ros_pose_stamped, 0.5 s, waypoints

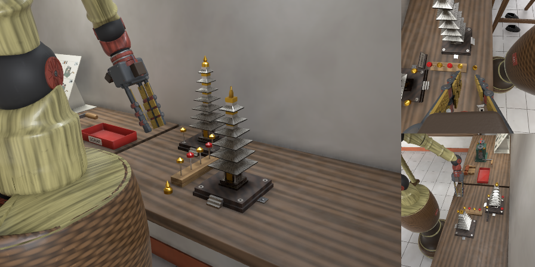R 418 115 187, 4 -41 -91, -100 -9 -1, 35. Base. Camera -257 -604 514, 73 59 -35, 61 -79 -5
pose: {position: {x: 0.4181, y: 0.1148, z: 0.1868}, orientation: {x: 0.720, y: -0.661, z: 0.157, w: 0.141}}
gripper: {position: 0.0350}
base: {forward: 0.0000, left: 0.0000, turn_left: 0.000}

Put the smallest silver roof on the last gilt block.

pose: {position: {x: 0.3543, y: 0.2454, z: 0.0659}, orientation: {x: 0.745, y: -0.634, z: 0.158, w: 0.134}}
base: {forward: -0.0001, left: 0.0000, turn_left: 0.000}
